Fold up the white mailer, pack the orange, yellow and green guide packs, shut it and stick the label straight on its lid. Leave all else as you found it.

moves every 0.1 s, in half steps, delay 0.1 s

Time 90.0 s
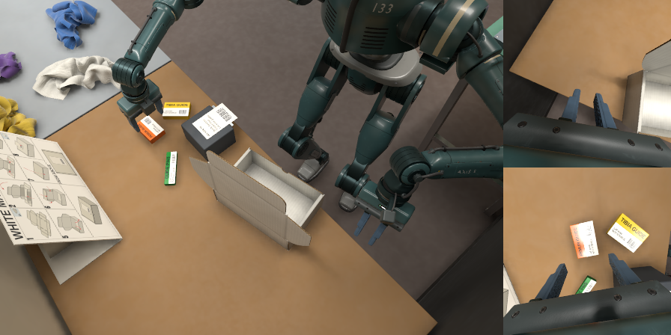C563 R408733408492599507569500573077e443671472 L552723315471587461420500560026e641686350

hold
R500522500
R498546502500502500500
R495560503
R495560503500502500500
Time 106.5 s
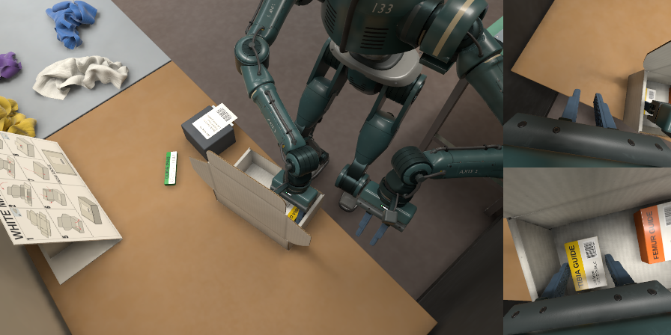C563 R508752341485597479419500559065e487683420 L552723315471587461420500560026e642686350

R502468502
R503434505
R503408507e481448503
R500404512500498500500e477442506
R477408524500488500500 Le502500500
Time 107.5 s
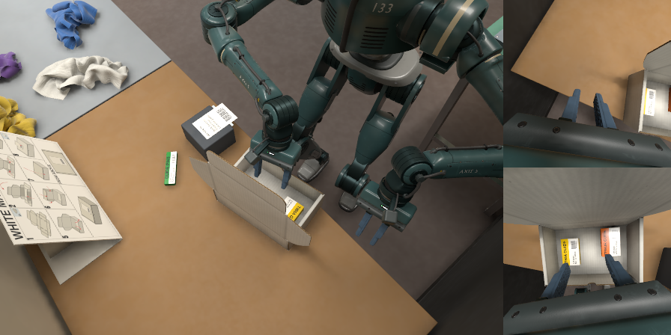C563 R496721354489596475410501543062e466666433 L552723315471587461420500560026e642686350

R404466566500476500500e433488589
R401474563500478500500e443488589
R397484560502478500500
R394494556502478500500
R391508549502480500500
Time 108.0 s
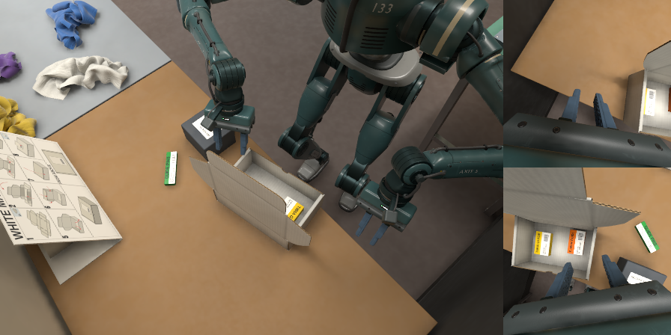C563 R468712372495596473402501521054e447664460 L552723315471587461420500560026e642686350

R390520543502480500500
R392534535500480502500
R393546527500482502500e489522535
R395560519502484502500e495522517
R402566512502484502500
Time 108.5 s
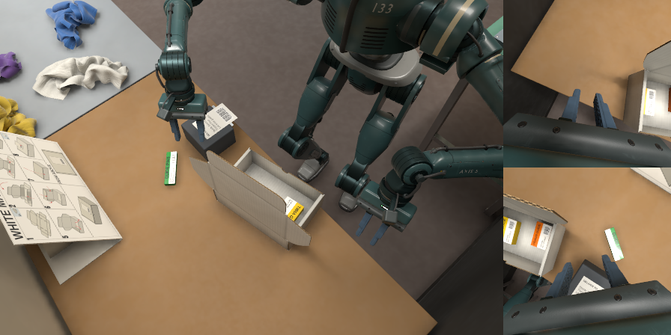C563 R442719381499596473400501505054e443669471 L552723315471587461420500560026e642686350

R418568505502486500500
R433558500500488500500
R460536499500494502500
hold
hold
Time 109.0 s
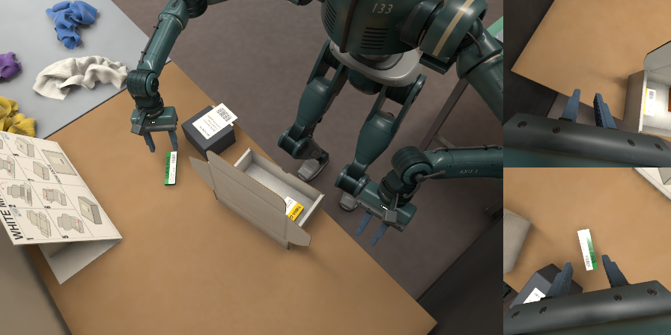C563 R422734383502597474400501494054e444676469 L552723315471587461420500560026e642686350

hold
hold
hold
R501522496
R503544493
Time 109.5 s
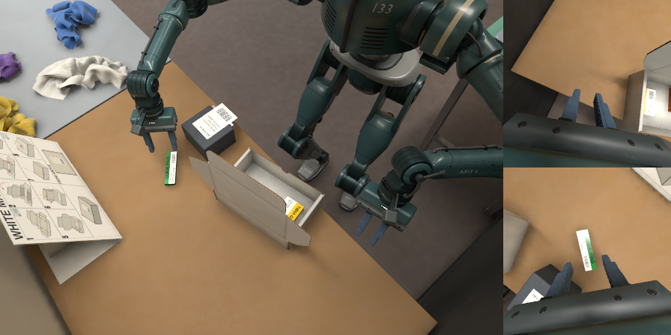C563 R422735383501597474400500494054e444676468 L552723315471587461420500560026e642686350

R504560489
R503558486
R502554490
R501546492e508518487
R501538492e508512489
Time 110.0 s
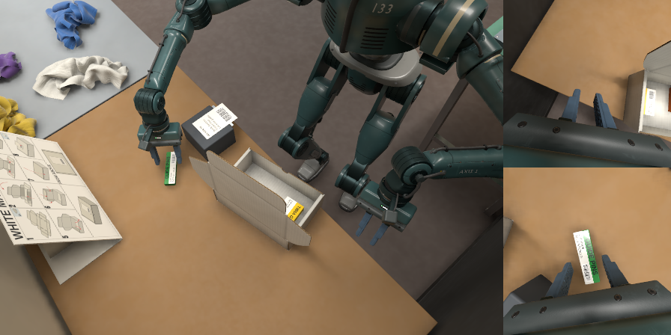C563 R423748380501597474400500494054e446682465 L552723315471587461420500560026e642686350

R501530494e506508489
R501518496
hold
hold
R500500500500500500475
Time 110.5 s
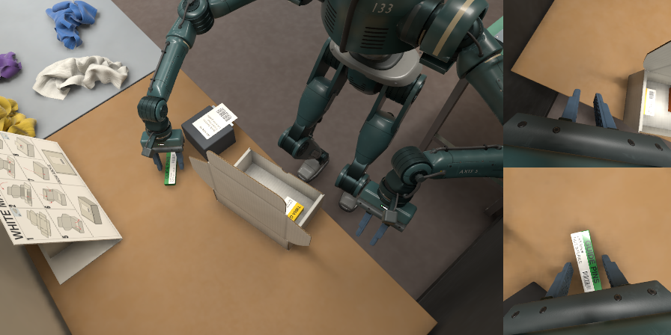C563 R423754379501597474400500494054e447684462 L552723315471587461420500560026e642686350

hold
hold
hold
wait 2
R500496500500500500497
R500478502
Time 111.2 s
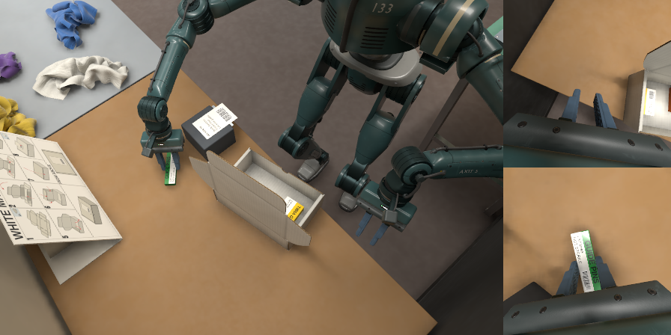C563 R423754379501597474400500494032e447684462 L552723315471587461420500560026e642686350

R499456504
R499440506
R499434506
R499436504
R501446504
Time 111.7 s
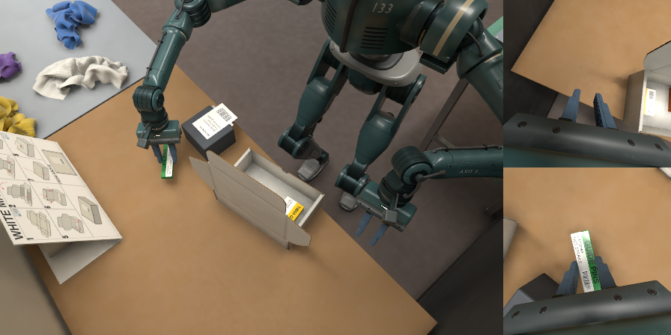C563 R423742380501597474400500494031e445679465 L552723315471587461420500560026e642686350

R502468502
R500490502
hold
hold
R516468513500506500500
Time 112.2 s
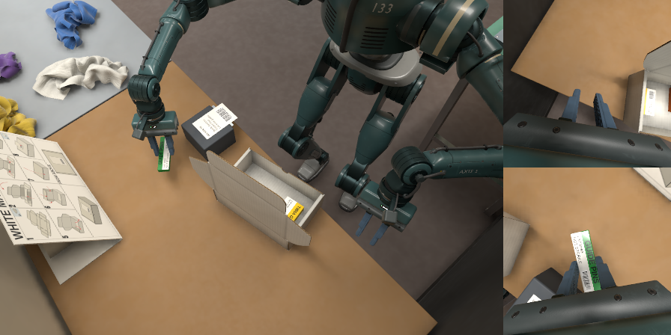C563 R423735381501597474400500494031e445676466 L552723315471587461420500560026e642686350

R536438525502512500500
R558418529502516500500e486456542
R576422526502520498500e491458535
R592432517502522498500e496462520
R604444507502522500500
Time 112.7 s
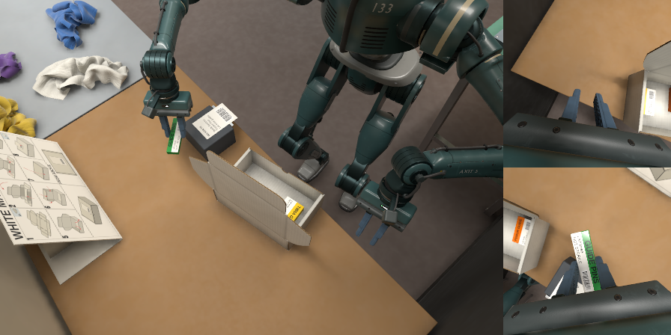C563 R436718387498597475400500508031e442669474 L552723315471587461420500560026e642686350

R613460497502520500500
R619474485502520498500
R619490475502522498500
R616502467502522498500e523484431
R614512458500520500500
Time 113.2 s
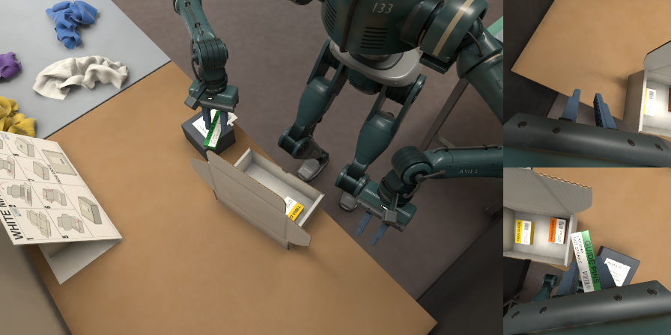C563 R466711383492597477404499527031e444663468 L552723315471587461420500560026e642686350

R609520451500522500500
R600532443498522500500
R589540435498524500500
R571548424498524500500e563518412
R554558416498524500500e568522419
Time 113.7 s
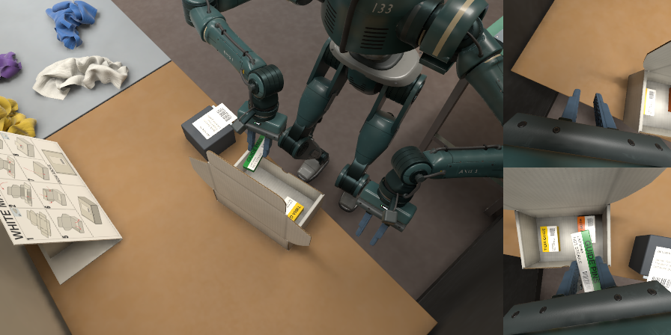C563 R494720366487597479412498548031e459665440 L552723315471587461420500560026e642686350

R527570420496522499500
R505578432496518499500
R492586454
R488590475498504500500
R490584488
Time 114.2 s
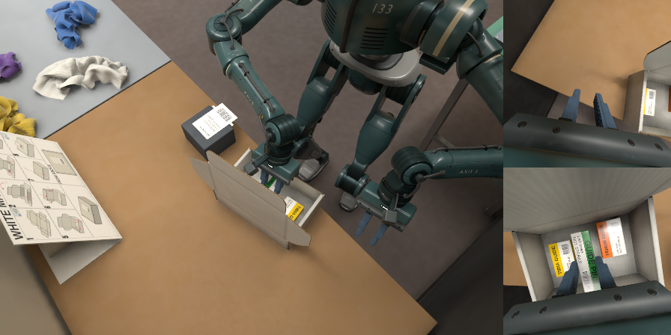C563 R497738352484597480419499559031e470673429 L552723315471587461420500560026e642686349

R491570492
R496550497e506522501
R498532500500500500510e504508501
R498514500
hold
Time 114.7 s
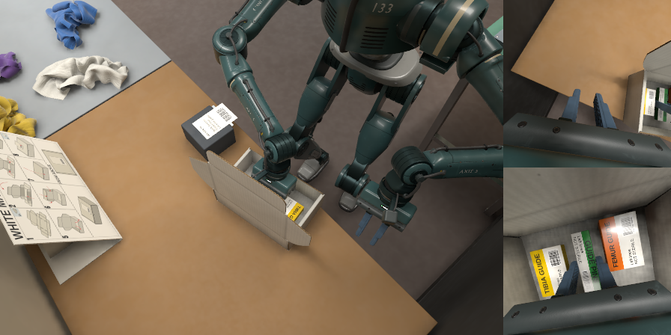C563 R496753350484597480419500559037e473682428 L552723315471587461420500560026e642686350

hold
hold
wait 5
R502468502 L496490511520492504500
R503434505 L492478521539484507500
R503408507 L489466526553478508500
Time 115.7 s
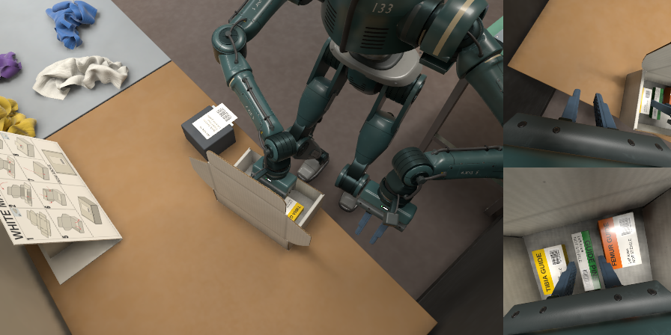C563 R496748351484597479420500559041e473681428 L551722317471590468418494557026e641686349

R500402512498496500500 L487464524561476509506
R483400523495480495500e450448538 L484462519563474510500
R464406538491462492500e429454566 L483462515563474510500e479500492
R442416550485450491500e416470592 L480462510563474510500e483496495
R429426556484444489500e416488611 L479462504563474510504e459504488
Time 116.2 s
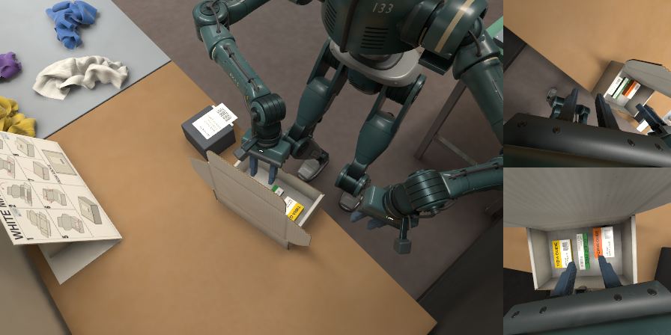C563 R491723357492596472410505543041e462669436 L548712322465593513410463524032e633685346

R418434556482442488500e428500615 L474462499561474509500e453510489
R411440553480444488500 L471464495561474509506
R405444552478444488500 L469462492561474509500
R404448547476444489500 L465462491563474510500
R401456541473444491500 L457462488563472512500
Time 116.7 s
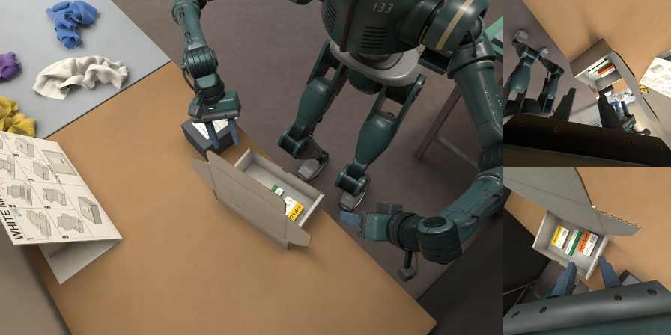C563 R469706371521588458402519492041e445669465 L541702321451570551413455478042e621686343

R403464531469444490500 L452464485561472511500
R412476516467444492500 L446464486561474509500
R424488502464446495500 L439464487561474509500
R447506480462446497500 L433464488561474511500
R465518459462448499500 L429466487561474511500
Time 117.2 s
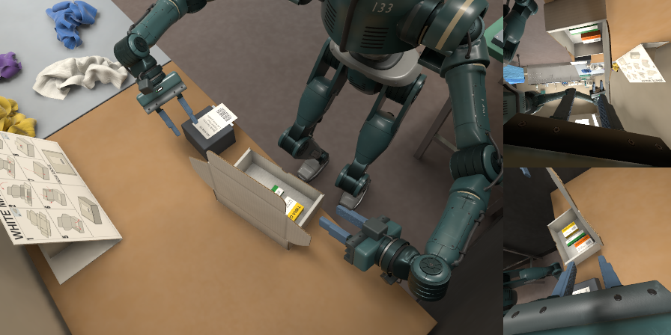C563 R446699376550572452421516441041e443675473 L527692318431531566427474437042e607689342

R488530443465454502500 L427470488555476510500
R505536440471462503500 L435476490548480507500
R510524459481478503500 L460484495529488505500
R505510483 L484494497
R498500498500500502500 L498498500500498500500
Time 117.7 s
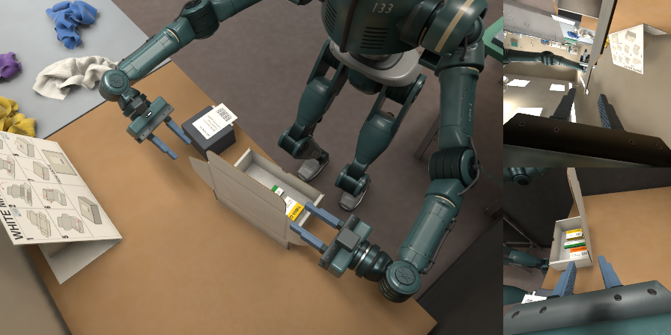C563 R444706365566560454445498417041e452678450 L512686315420499560440499420042e598695345

hold
R500500500
hold
hold
hold
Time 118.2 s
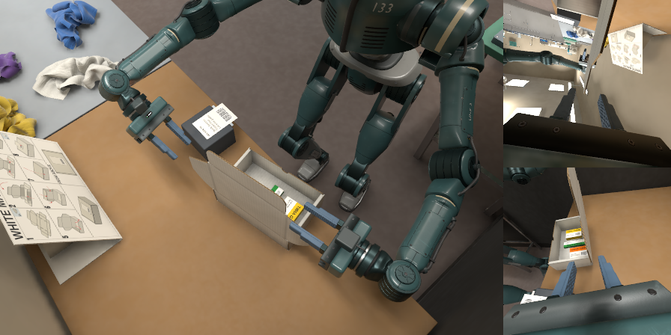C563 R444706365566560455444498417041e452678450 L512686315419500559441498419042e598695344

hold
R510508492500498500500 L486500512
R519518485500496500496 L472500521500500502495
R526526478 L464500528e497510504
R529530477500498500493 L465500526500500500485
R533530478e507512497 L474500522496500501500
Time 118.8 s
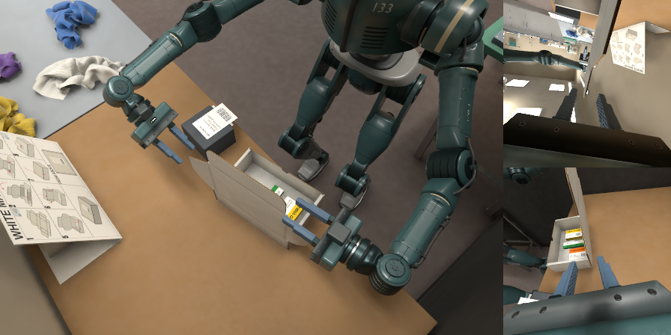C563 R447709362566560456446498416037e454679448 L507686319420500559441498420037e598696345

R530526481498500502489 L483500515493500505484
R518516489 L494500509493500507500
R509508496500500500479 L501500506490500508482
R502502498 L505502507481500513500
L508504510470500521500
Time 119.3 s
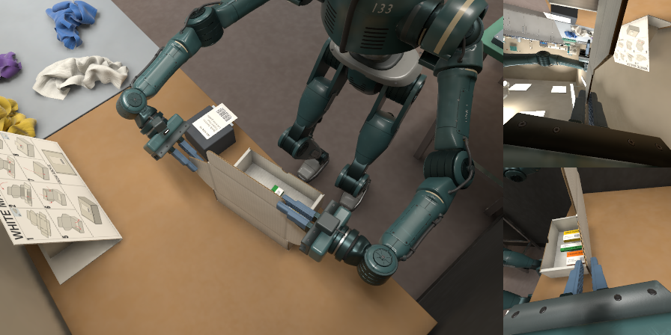C563 R453714358566560456446497416011e455682447 L503686323420500559441490420004e597698346

R500500500 L510508514455498532500
L513512519442498540500
L513516519435498545500
L513520517434498547500e521524510
L510522514434498547500
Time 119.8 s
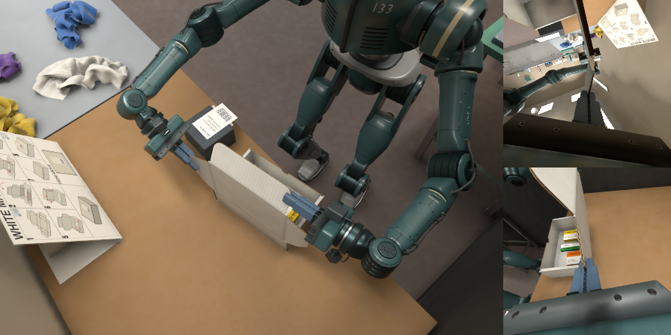C563 R453714358566560456446497416002e455682447 L507688328420500560453437437002e602705348

L508524512434498547500
L506526509432496546500
L504528509434496549500
L501528504434496549500
L498528502434498549500
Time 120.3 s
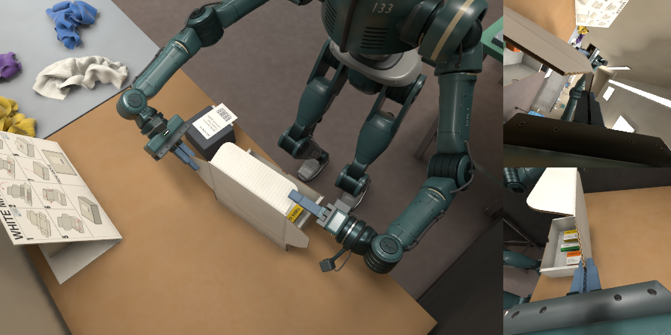C563 R453714358566560455446497416002e455682447 L509695331420500560490402486002e603712352

L496526497434496549500
L495526495434496549500e492512509
L493524493436496549500
L490522490436498549500
L488522486434498549500
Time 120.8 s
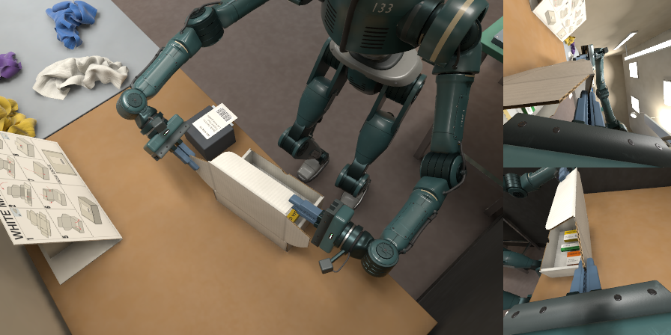C563 R453714358566560455446497416002e455682447 L509702330420500560527411536002e601714354

L486518485436498547500
L488514486443498544500
L490510488455498536500
L496500497490498508500
L505490507530500479500
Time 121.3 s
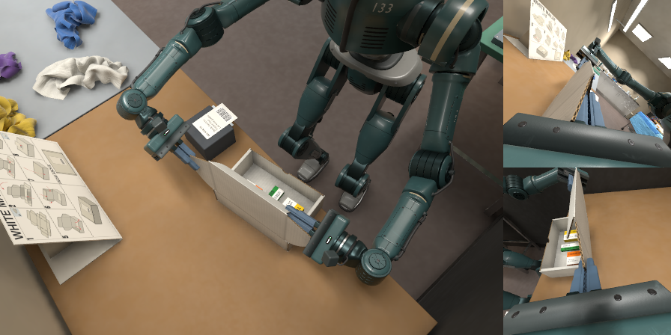C563 R453714358567560455447497416002e455682447 L506707327420500559553456572002e594713355

L510482514556500460500e527506497
L512478514568500454500e533504496
L510474514572498450500e531502498
L508472512570498452500e525498497
L504474509563498457500
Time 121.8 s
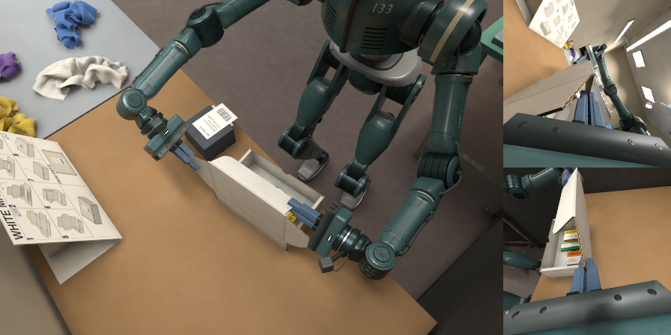C563 R453714358567560456446497416002e455682447 L508703330420501560530414541002e600714354

L504476503554498463510
L504482499539498475500
L512488492523498484500
L533496476497504495500
L552498459468512506505
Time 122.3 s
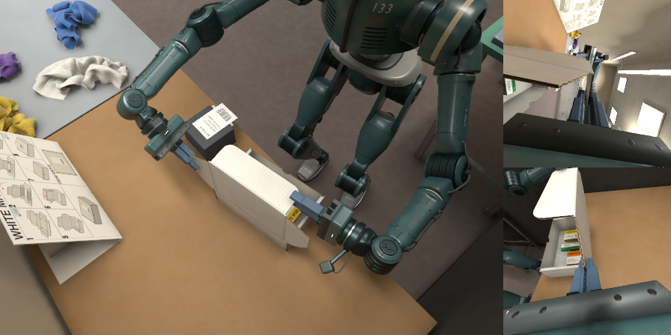C563 R453714358566560456446497416002e455682447 L510697330420500559501400502012e604712352

L558506452444520516500
L552514453429524521500
L543518455422526526500
L539518456420526526507
L534520458418524525500
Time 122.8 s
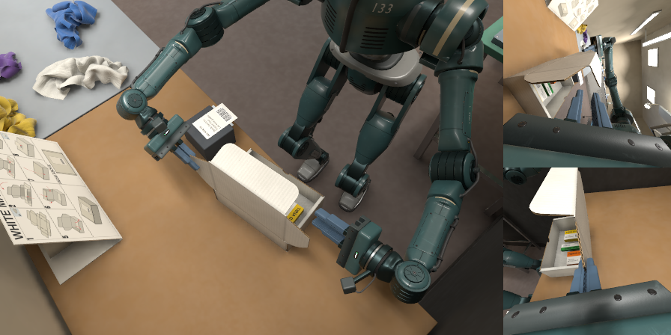C563 R453714358566560456446497416002e455682447 L524700317430524567523418553021e599696345

L528520458418524525509
L511518465418526525500
L489514472420526526508e505480495
L478510478429524523500
L477508483439520519500
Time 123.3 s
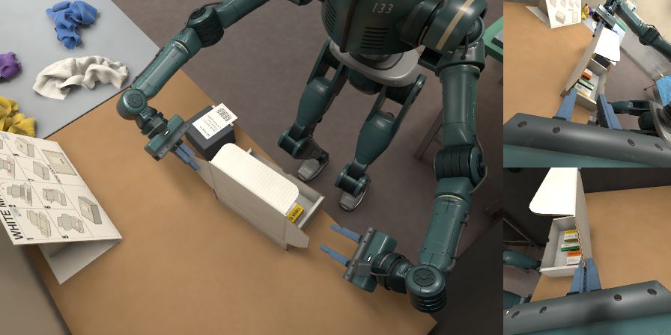C563 R453714358566560456446497416002e455682447 L527704308435554554552480583040e599689343

L483504491463512511500
hold
hold
hold
L487510506500502502500
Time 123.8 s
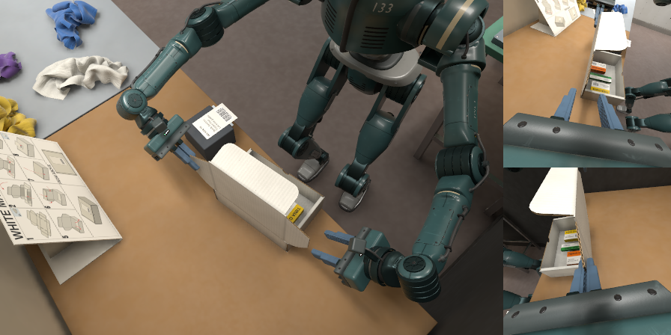C563 R453714358566560456446497416002e455682447 L524705306435560546559502581040e599689343

L472520511498504502495
L463530515
L464530520500502500493
L467530522500498500500
R500500500500502500500 L472526521500492500487
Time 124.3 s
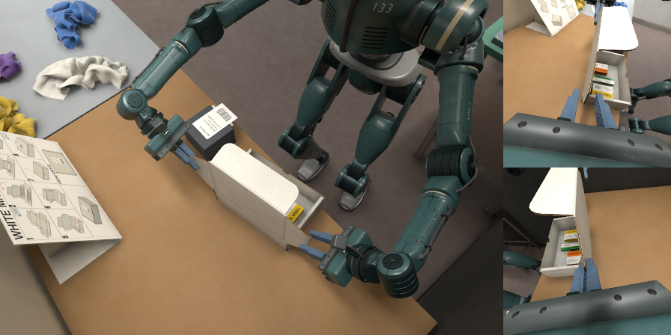C563 R453714358566560456446497416002e455682447 L517711310435560547561503579028e596692344

R504500503500516500500 L487518518500482500500
R507502507500530500500 L500508512500472500500
R510502514498540500500 L504502511502464500484
R511502516498548500500 L504500513502458500500e573534514
R513502517500554500500 L505502515502456500500
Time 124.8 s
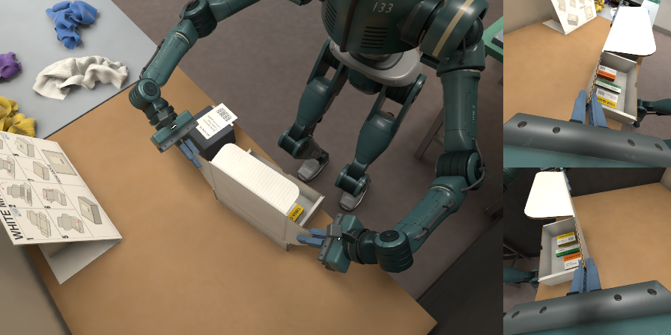C563 R455715360554560441429496430002e449687460 L514714314426560531541503591004e605702347

R516502513500556498500 L505502515502454500500
R514502511500554498500 L503502515502452500500
R515502509500552498500 L503504517502448500500
R517502507502550498500 L501504516502448498500
R517504505502550498500e499498508 L499504516502448498500
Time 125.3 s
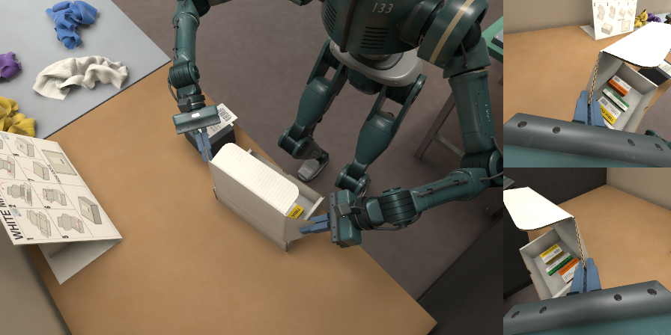C563 R460715363521558421404497472002e443685480 L515714319418558496497503600002e622708351

R518504501502552498500e506522491 L497506516502450498500
R518504499502554498500 L495506517502448498500e483528513
R519504495503558496500 L492508519503444496500
R518504493503560496500 L490508519502442498500
R518504493500562498500 L489508516502444498500
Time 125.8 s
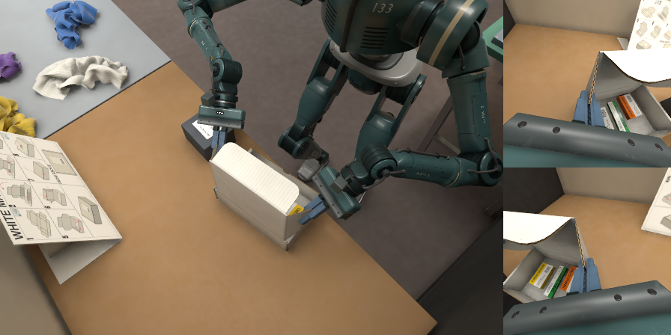C563 R465714363481557420402498522002e445690477 L514714323429556458450502586002e622714355

R516506493498558498500 L489510516500450502500
R516508493496552499500 L489512516497454504500
R515510497492544501500 L493514515495460507500
R516512503489538504500e533522451 L497518516490468510500
R515518509482526511500e525522474 L503522517483480515500
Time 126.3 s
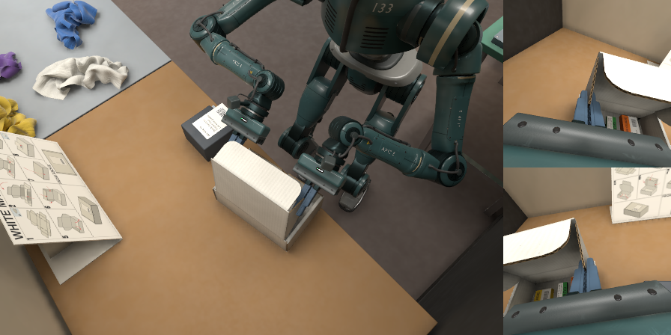C563 R470715362445550433423501564002e454699458 L512714328450550429418499557002e606723361

R514522515474512518500 L511528518474492520500
R512528521471502523500 L515534517470500521500
R512530521471498527500 L516538515465502522500
R513530519471496527500e506530521 L516538513468502520500
R511528518473496525500e507524516 L514536511470502517500
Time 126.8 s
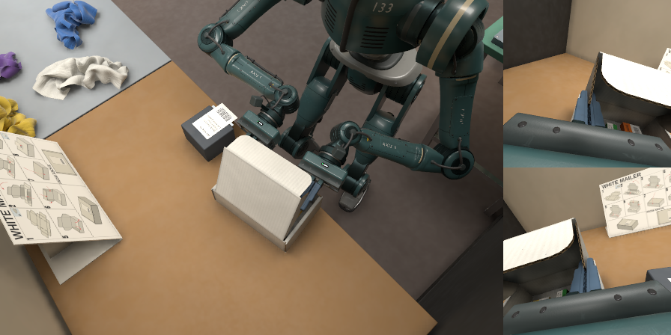C563 R474721366434517427427504568002e457707459 L515719333445516418417495555002e616731370

R508520512480498519500 L511530508480502510500
R503510505 L506520503491500502500
hold
R500500500
hold
L500510498503498496524
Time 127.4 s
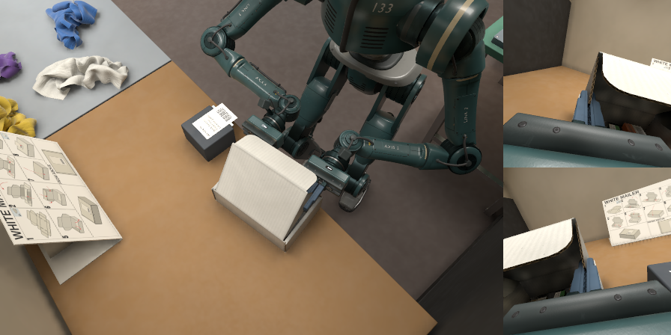C563 R475725369434501425425504566002e459711462 L517723335442500418418495558002e623733376

hold
hold
hold
hold
hold
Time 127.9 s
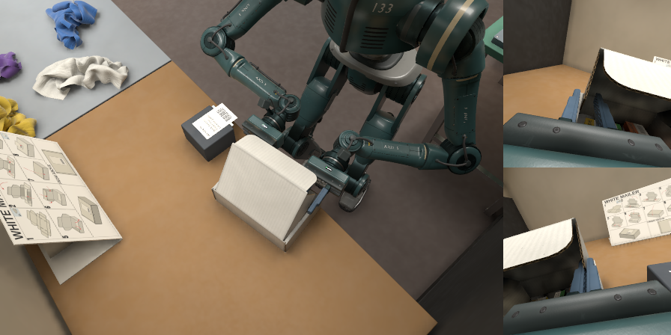C563 R475724369434502425425504566002e459711462 L517724335443502418418496557026e623733376

L512500514
L531498542e528500511
R500502500502498502500 L545498563e541500520
R498502502502496502500 L548498568e542502526
R498502502503494505500 L552500540497510493500e566476504
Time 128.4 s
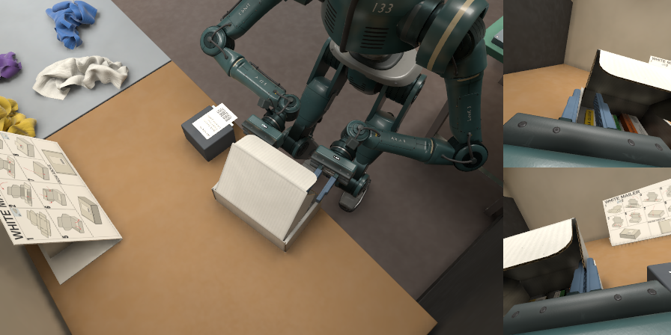C563 R475724369435502424424503565002e458711462 L524723344443502418418496557026e628733378

R498500502505492505500 L561504489491526482500e605418459
R498500502505492505500 L571506444485542471500e637362440
R498502502503492505500 L581502426482552464500e641326455
R498502502 L567492437487552461506e604324466
L538480458496546458500
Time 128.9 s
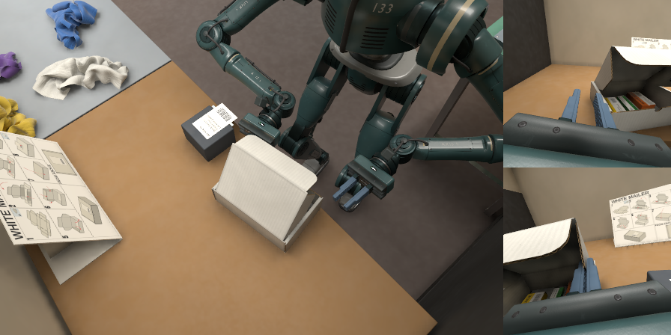C563 R474724369441502420420498559002e456708465 L542724336421510439442519579026e656709371

R500500500500500500500 L518472471499538459513
L510472479502528466500
L504476491502518476500
L496480497503512482500
L494482499505510485500
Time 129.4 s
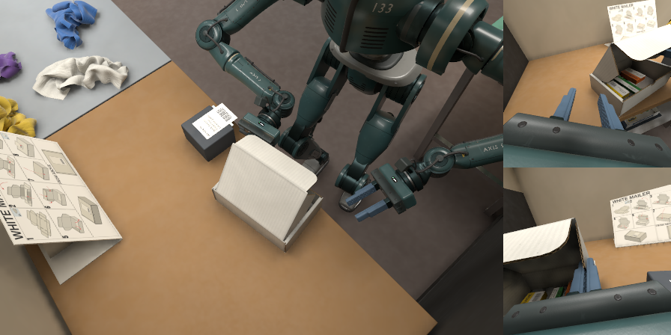C563 R474724369441502419419498559002e455708466 L545718331414534463473532591041e663677364

L492482499505510485500
L494482499505510483500
L493484503505510483500
L493484503505510485500
L485476503506514479509
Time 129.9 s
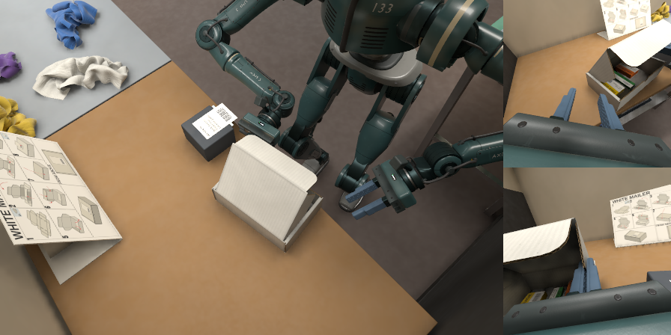C563 R474724369441502419419498559002e455708466 L543713331417548472486532594041e662675363

L470462509509524465500e447532458
L456450516513534454513e408542434
L440448527514538448500e359536417
L422452538514538446509e318516415
L406456546513538443500e291486431
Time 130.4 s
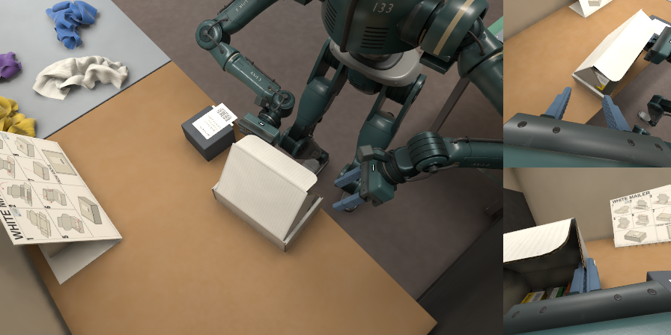C563 R474724369441502420420498559002e455708466 L530701336440580499525520595066e633684345

L399462548511536443500e286456458
L398476554510534445500
L399496561512534447500
L410516558511530453500e337446535
Re500500498 L425532555507524463500e374446544
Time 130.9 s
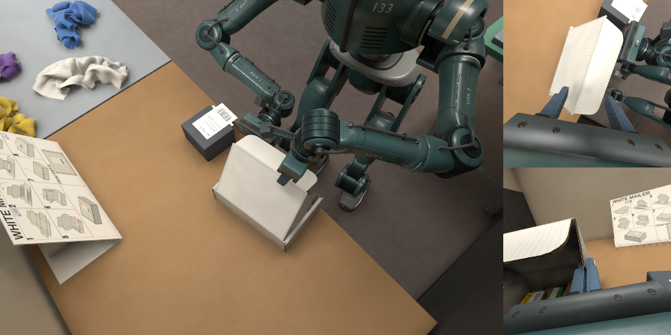C563 R474724369441502419419498559002e455708466 L506696349484597519555493583067e589674342

L453528534504514478500e425466533
L479514514501506492500e466488516
Le498494502
hold
hold
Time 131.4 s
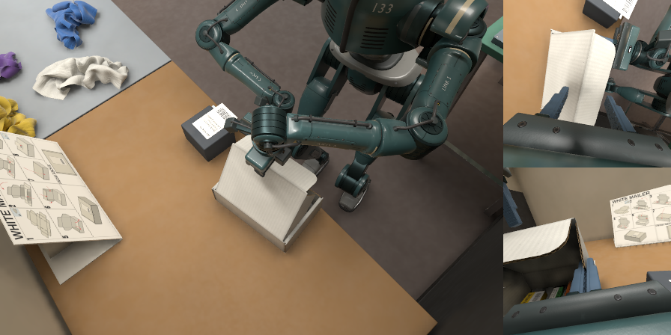C563 R474724369441502420420498559002e455708465 L498700355500598522561483577067e571666349

hold
hold
L498514498500500500495
L496528497500500500488
L494536497
